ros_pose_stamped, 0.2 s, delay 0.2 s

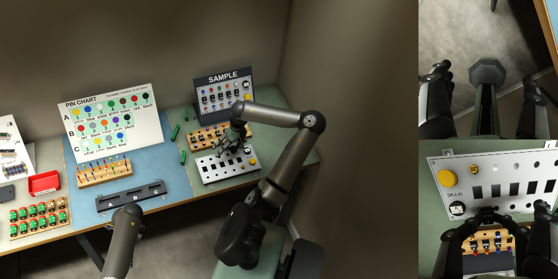R 291 -563 938, 5 3 -100, 76 65 6, 14, tips 0 -18 145, 23 86 142, 0 14 145, -23 89 140. L 484 22 947, 0 0 -100, 0 -100 0, 126, tips 0 76 145, 23 -74 147, 0 -74 147, -23 -74 147. Base. Camera 4 425 2385, 23 -55 -80, -92 -38 0
right_pose: {position: {x: 0.2914, y: -0.5627, z: 0.9380}, orientation: {x: 0.420, y: 0.907, z: 0.025, w: 0.014}}
right_gripper: {position: 0.0142}
right_thumb: {thumb_x: 0.0000, thumb_y: -0.0176, thumb_z: 0.1445}
right_index: {index_x: 0.0230, index_y: 0.0855, index_z: 0.1419}
right_middle: {middle_x: 0.0000, middle_y: 0.0143, middle_z: 0.1454}
right_ring: {ring_x: -0.0230, ring_y: 0.0887, ring_z: 0.1401}
left_pose: {position: {x: 0.4842, y: 0.0217, z: 0.9470}, orientation: {x: -1.000, y: 0.000, z: 0.002, w: 0.001}}
left_gripper: {position: 0.1261}
left_thumb: {thumb_x: 0.0000, thumb_y: 0.0757, thumb_z: 0.1449}
left_index: {index_x: 0.0230, index_y: -0.0740, index_z: 0.1466}
left_middle: {middle_x: 0.0000, middle_y: -0.0740, middle_z: 0.1466}
left_ring: {ring_x: -0.0230, ring_y: -0.0740, ring_z: 0.1466}
base: {forward: 0.0000, left: 0.0000, turn_left: 0.000}

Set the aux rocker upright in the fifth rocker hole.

right_pose: {position: {x: 0.2526, y: -0.5461, z: 0.9200}, orientation: {x: 0.420, y: 0.907, z: 0.025, w: 0.010}}
right_gripper: {position: 0.0002}
right_thumb: {thumb_x: 0.0000, thumb_y: -0.0026, thumb_z: 0.1375}
right_index: {index_x: 0.0230, index_y: 0.0836, index_z: 0.1432}
right_middle: {middle_x: 0.0000, middle_y: -0.0067, middle_z: 0.1359}
right_ring: {ring_x: -0.0230, ring_y: 0.0867, ring_z: 0.1409}
left_pose: {position: {x: 0.4840, y: 0.0216, z: 0.9467}, orientation: {x: -1.000, y: 0.000, z: 0.001, w: 0.001}}
base: {forward: -0.0001, left: 0.0001, turn_left: 0.000}
